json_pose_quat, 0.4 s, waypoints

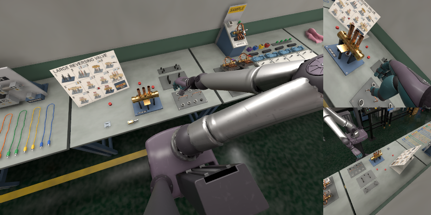R 392 -100 195, 4 2 -100, 95 32 4, 32, tips 15 23 124, 21 70 125, 4 71 125, -13 71 122, -28 73 109. Base. Camera 1 133 823, 44 -14 -89, -30 -95 0
{"arm": {"position": [0.392, -0.100, 0.195], "rotation": [0.010, 0.582, 0.813, 0.019], "gripper": 0.032, "thumb": [0.015, 0.023, 0.124], "index": [0.021, 0.070, 0.125], "middle": [0.004, 0.071, 0.125], "ring": [-0.013, 0.071, 0.122], "little": [-0.028, 0.073, 0.109]}, "base": [0.000, 0.000, 0.000]}

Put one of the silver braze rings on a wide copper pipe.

{"arm": {"position": [0.373, -0.157, 0.050], "rotation": [0.012, 0.609, 0.793, 0.019], "gripper": 0.033, "thumb": [0.015, 0.022, 0.124], "index": [0.021, 0.070, 0.126], "ring": [-0.013, 0.072, 0.122], "little": [-0.028, 0.073, 0.110]}}
